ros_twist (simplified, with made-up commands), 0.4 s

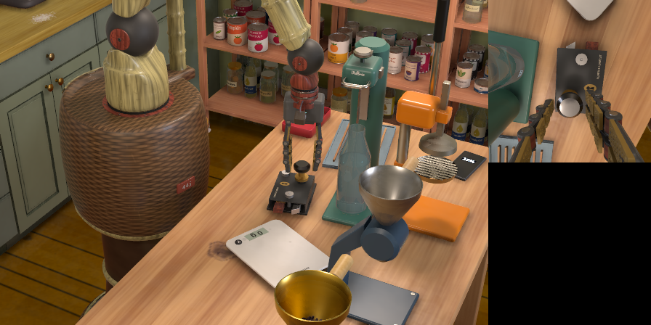R 447 164 93, 0 0 -100, -81 -59 0, 51. Camera 1482 -1096 1116, -59 61 -53, 72 70 -1

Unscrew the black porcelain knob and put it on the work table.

twist: {linear: {x: 0.000, y: -0.001, z: -0.001}, angular: {x: 0.00, y: -0.01, z: -2.04}}
gripper: {position: 0.051}
